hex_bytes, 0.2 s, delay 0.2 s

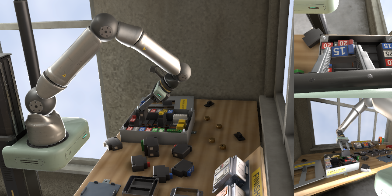R -51 552 1374, -73 66 21, 20 -8 98, 49. Camera 703, -3 36 93, 100 7 0

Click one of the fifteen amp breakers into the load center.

7C180B829800801817A51
